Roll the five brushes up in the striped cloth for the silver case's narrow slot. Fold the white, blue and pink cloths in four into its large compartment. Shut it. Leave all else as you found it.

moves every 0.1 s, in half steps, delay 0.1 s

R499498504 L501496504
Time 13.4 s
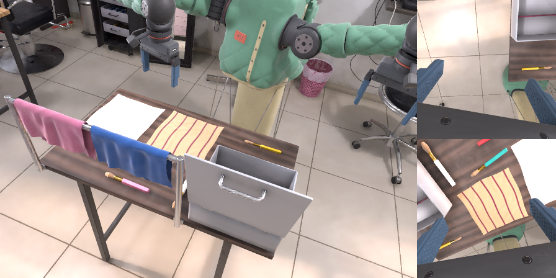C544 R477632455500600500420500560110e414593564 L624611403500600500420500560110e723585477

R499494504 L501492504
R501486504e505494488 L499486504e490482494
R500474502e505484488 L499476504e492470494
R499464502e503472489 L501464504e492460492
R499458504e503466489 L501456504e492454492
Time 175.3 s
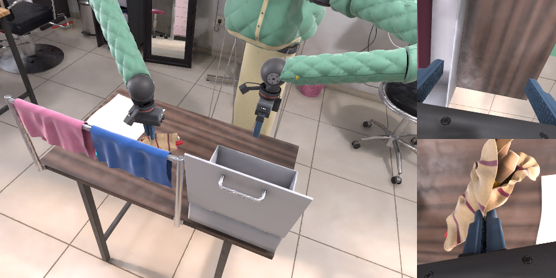C544 R468696453512599498404512527003e414576552 L565672452500600500535500594110e682575432

R504478501502524508500
R504474499503522505500
R504480501503522503500
R504474499501520504500
R502476500501518504500
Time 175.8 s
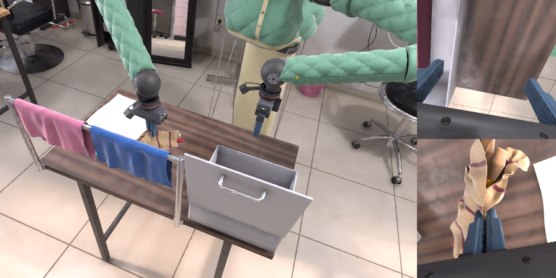C544 R470691452504600498413505549003e416568548 L565672452500600500535500594110e682574432

R504480501503516503500
R504482501503514503500
R502484501501512504500
R502486501500510502500
R502488501500508502500
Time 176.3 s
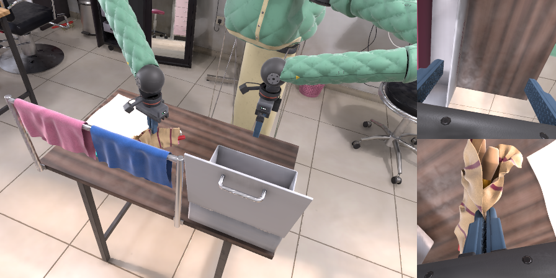C544 R471686451501600499421501561003e418564547 L565672452500600500535500594110e682574432

R500488502500506502500
R500492502
R500496502500502500500
hold
hold
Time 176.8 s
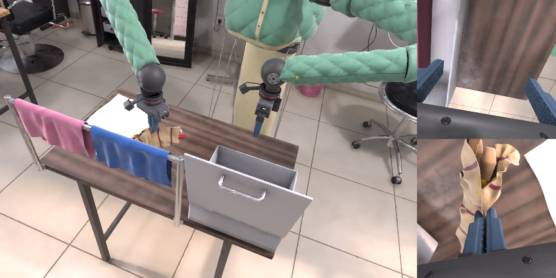C544 R471685451500600500424500565003e419563546 L565672452500600500535500594110e682574432

hold
hold
hold
hold
L491500513500494502497
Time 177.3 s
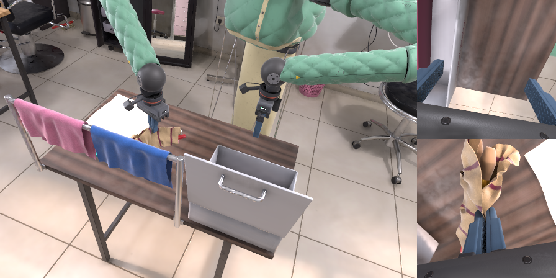C544 R471685451500600500424500565003e419563546 L565672452500600500535500594110e682574432

L479504524500488506500
L468508535501482510500
L459510543501476512500
L449514550502470516497
L443518552503468518500
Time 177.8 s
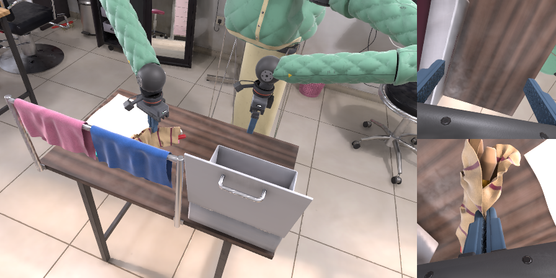C544 R471685451500600500424500565003e419563546 L557674460492600500520502598104e677577430

L441520550503466518497e443528479
Re506510490 L440522546503466518500e439528479
L436522541501466518497
L434524533501466518500
L433524528497466519497
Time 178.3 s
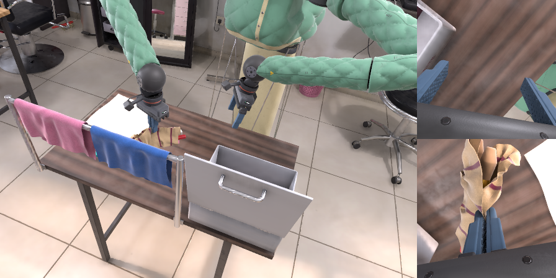C544 R471685451500600500424500565003e419563546 L543680470478598497491501600098e663584425

L434526523492468518500
L432528524490468519497e425560490
L431530522490468519500e426562492
L433532519490468519497e425568498
L432534517490466519500e426574502
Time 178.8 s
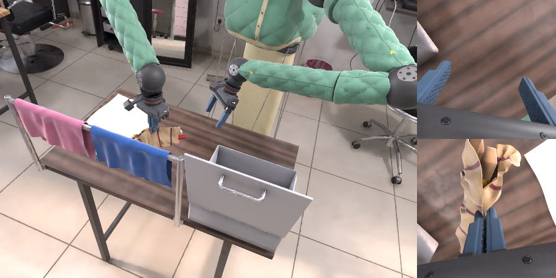C544 R471685451500600500424500565003e419563546 L523689476464592482459502591089e645599422

L438532514490470519497e430572510
L446530514490474517500e437566512
L453524510491476515497e445556512
L461520508495480512500
L470516505496486507497
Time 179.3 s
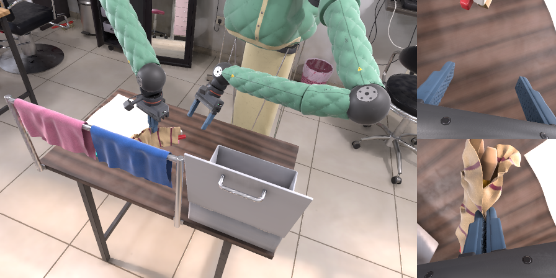C544 R471685451500600500424500565003e419563546 L508697479458584466437500578083e628617424

L480510503495490505500
L488504501497494503497
L497500503
L501496504500500500497
hold
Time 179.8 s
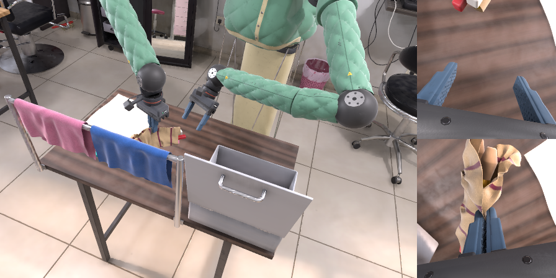C544 R471685451500600500424500565003e419563546 L504699479458582461432500574074e623622426

L500498502500500500497
hold
L499498502498500500497
hold
L501498504500500500497
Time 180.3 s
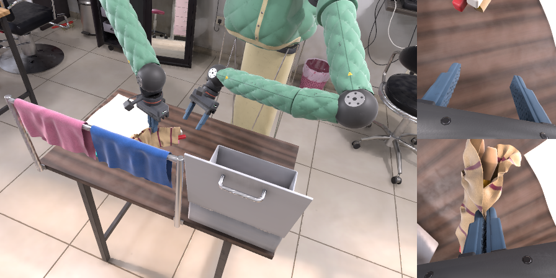C544 R471685451500600500424500565003e419563546 L504699479458582461432500574068e623622426

hold
L500498502500502500497
R501502504 L497498497
R501506504 L496498491498504500497
R499514502 L496500484498508500500
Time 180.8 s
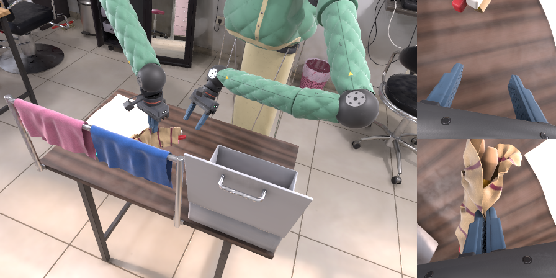C544 R471685451500600500424500565003e419563546 L504699478457582462433500574059e623622426

R499516502 L497502480499510502497
R501520504 L495502479499510502500e515484494
R500520502 L495502479499512502497e513478493
R499520502 L494502477499512502500
R499520502 L496502476498512500497
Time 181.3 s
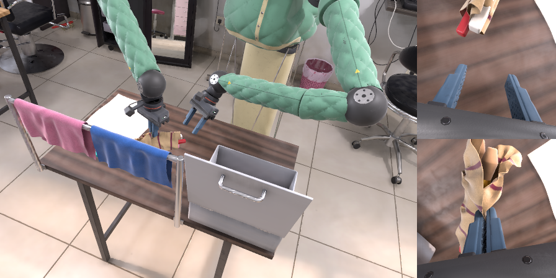C544 R471691451500600500424500565003e419567545 L503700472452580465441500580053e627619425

R501520504 L495502481498510500500
R501520504 L495502479499510502497
R500520502e509528485 L494502477499512502500
R500518502e511522485 L495502479499512502497
R500516502 L496500483500510502500
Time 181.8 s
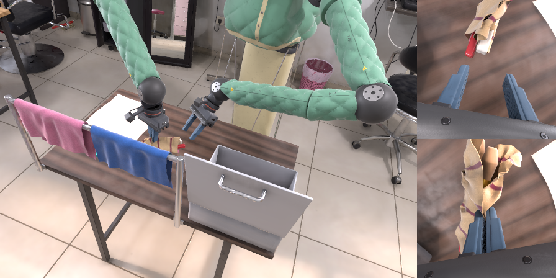C544 R471697451500600500424500565003e420571544 L502702466448579468448500585047e632615424

R499514504 L497502486500508500497
R499506502 L495496489
R499506504 L499500494498504500497
hold
L500498502500500500497
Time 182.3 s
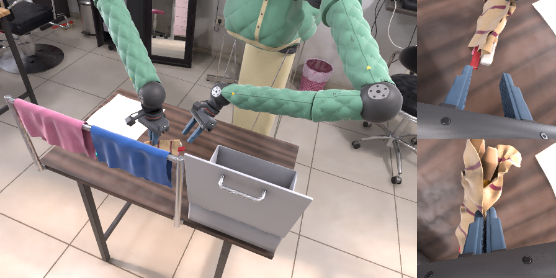C544 R471701451500600500424500565003e421573543 L501702462445579472454500589038e634614423

hold
L499498502500500500497
Le492496500
hold
hold
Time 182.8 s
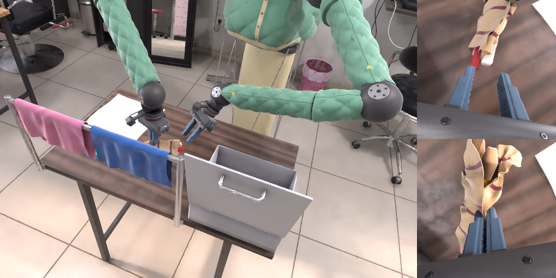C544 R471701451500600500424500565003e421573542 L500702462445579472454500589032e634613423

hold
L501496504
hold
hold
L496500499500500500497
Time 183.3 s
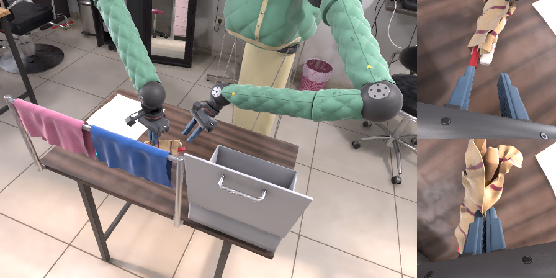C544 R471701451500600500424500565003e421573542 L501702462445579472454500589032e634613423

L491504496
L484508496
L482508494
L482508494
L482508494
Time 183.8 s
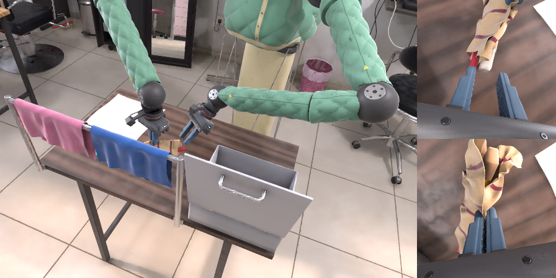C544 R471701451500600500424500565003e421573542 L497705460445579472454500589029e632614424

L484510494e475502500
L484508494
L486504495
L491504498
hold
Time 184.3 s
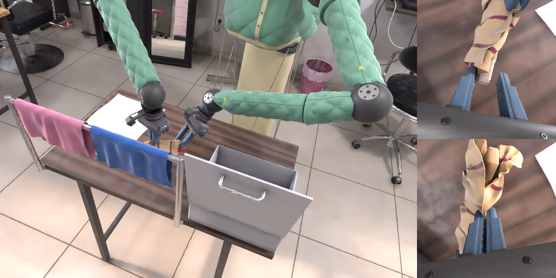C544 R471701451500600500424500565003e421573542 L493707458445579472454500589029e628615424

hold
hold
L500498502500500500493
hold
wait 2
L499496504498500500493
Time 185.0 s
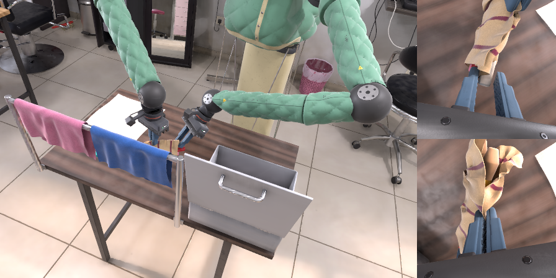C544 R471701451500600500424500565003e421573542 L493708458445579472454500589022e628615424

hold
L500498502500500500493
L500498502
hold
hold
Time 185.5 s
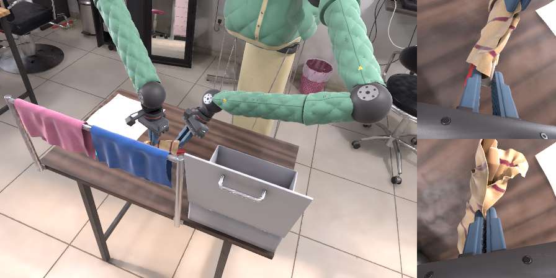C544 R471701451500600500424500565003e421573542 L493708458445579472454500589015e628615424

L499496502500500500494
hold
hold
hold
hold
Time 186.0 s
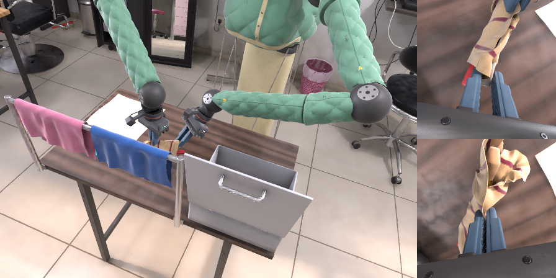C544 R471701451500600500424500565003e421573542 L493707458445579472454500589015e628615424

hold
hold
hold
hold
hold
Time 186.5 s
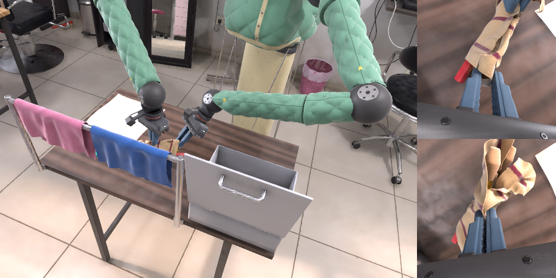C544 R471701451500600500424500565003e421573542 L493707458445579472454500589015e628615424

hold
hold
hold
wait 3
L500498502
hold
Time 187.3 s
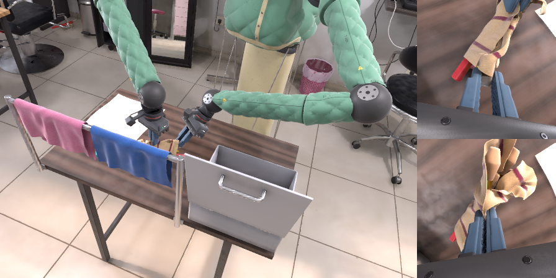C544 R471701451500600500424500565003e421573542 L493707458445579472454499589015e628615424

hold
hold
hold
hold
hold
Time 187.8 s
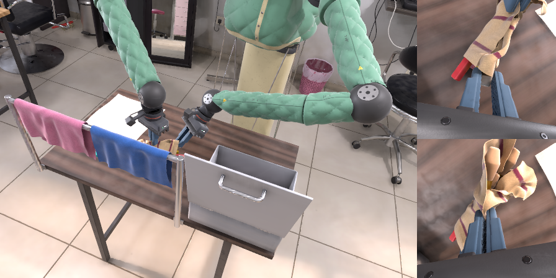C544 R471701451500600500424500565003e421573542 L493708458445579472454499589015e628615424

hold
hold
hold
hold
hold
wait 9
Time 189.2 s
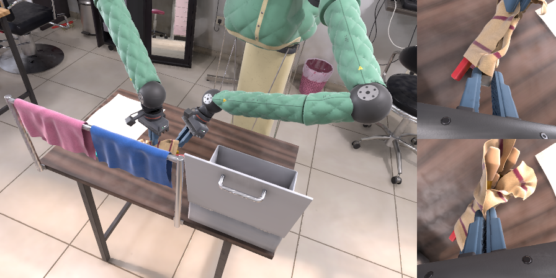C544 R471701451500600500424500565003e421573542 L493708458445579472454499589015e628615424

hold
L507498504
L516498506
L523498511
L530498511
L532500512e515498500
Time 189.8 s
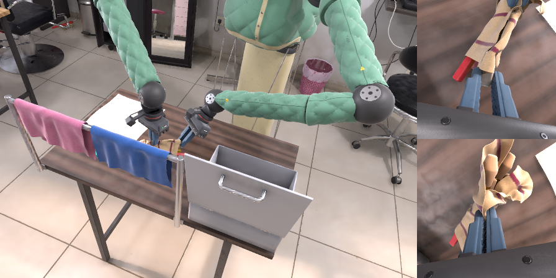C544 R471701451500600500424500565003e421573542 L496708459445578472454499589015e631616424

L534502512500500498500
L535502514
L536502513
L539502515
L541502514
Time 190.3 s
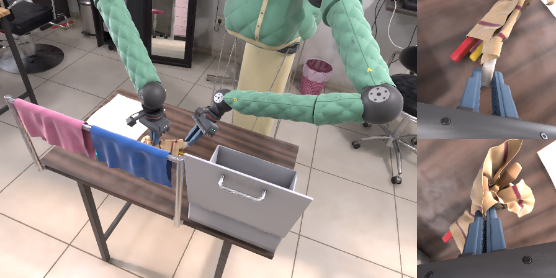C544 R472701451501600500424501565003e421573542 L503708461444578472454500589015e637616425

L537502515
L534502512e515494500
L527500510
L520500507
hold
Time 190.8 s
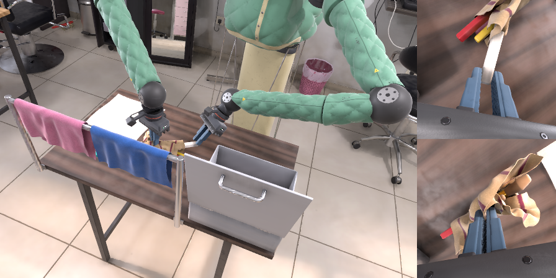C544 R472701451501600500424501565003e421573543 L511708463444578472455500589015e644616425

L503496503500500500497
hold
hold
L500496502500500500497
hold
